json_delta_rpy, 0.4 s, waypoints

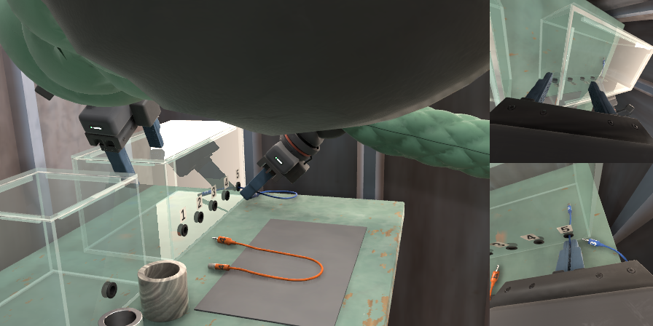R 802 -170 27, 70 8 -71, 11 -99 0, 2. L 844 72 143, 13 -49 -86, 6 -86 50, 70. Camera 407 611 303, 44 -86 -25, -89 -45 -4

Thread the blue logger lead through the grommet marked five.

{"right": {"position": {"x": 0.2, "y": -0.1, "z": -0.3}, "grip": 0.00}, "left": {"position": {"x": 0.0, "y": -1.1, "z": -2.6}, "rotation": {"roll": 0.1, "pitch": -0.1, "yaw": 0.0}, "grip": 0.61}}
